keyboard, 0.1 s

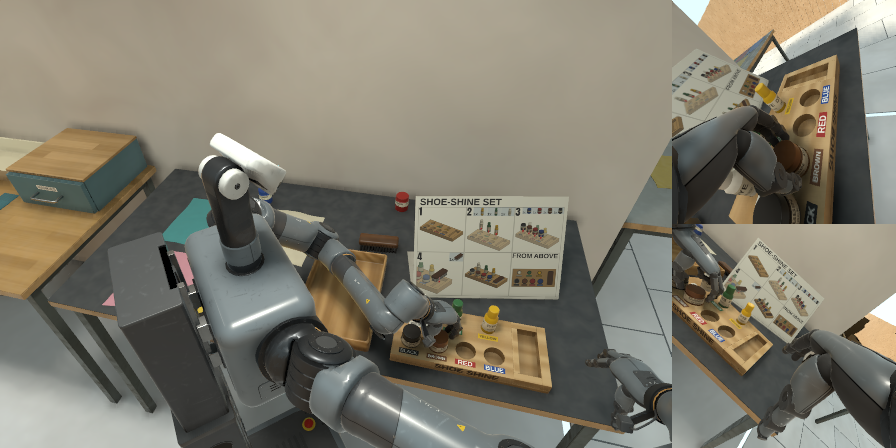R 511 819 410, 1 98 17, 7 -17 98, 96, tips 17 -13 122, 29 106 123, 6 107 125, -18 107 121. L 231 926 613, 0 100 1, -90 1 -43, 52, tips 16 -12 124, 27 -80 125, 6 -81 125, -13 -40 66. Base. Camera 994, -2 66 75, 100 3 0

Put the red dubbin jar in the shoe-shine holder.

L> a1 r10 s1
